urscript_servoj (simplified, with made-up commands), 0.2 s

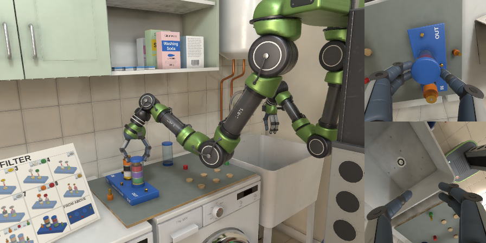R joints 7 1 137 -14 -99 -165, 444 -294 190, 0 0 -100, -87 49 0, 52, tips 0 -35 145, 12 34 147, -12 34 146. L joints 18 24 99 -32 -96 -136, 576 441 166, 0 -1 -100, 29 96 -1, 50, tips 0 36 145, 12 -32 146, -12 -31 146. Torso joints 671. Base. Camera -408 932 546, 78 -59 -21, -60 -80 -3
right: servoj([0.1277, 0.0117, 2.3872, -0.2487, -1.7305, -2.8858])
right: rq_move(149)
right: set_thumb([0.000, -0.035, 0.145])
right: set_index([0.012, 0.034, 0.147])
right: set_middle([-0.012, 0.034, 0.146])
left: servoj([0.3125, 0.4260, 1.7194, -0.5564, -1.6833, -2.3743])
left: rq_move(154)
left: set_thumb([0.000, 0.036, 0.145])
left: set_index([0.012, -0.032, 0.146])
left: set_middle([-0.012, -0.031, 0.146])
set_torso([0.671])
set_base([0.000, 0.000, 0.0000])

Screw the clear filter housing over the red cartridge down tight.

right: rq_move(148)
right: set_index([0.012, 0.035, 0.147])
right: set_middle([-0.012, 0.035, 0.146])
left: servoj([0.3206, 0.4069, 1.7479, -0.4925, -1.6252, -2.4835])
left: rq_move(183)
left: set_thumb([0.000, 0.017, 0.141])
left: set_index([0.012, -0.017, 0.143])
left: set_middle([-0.012, -0.018, 0.143])
set_base([0.000, 0.000, 0.0002])
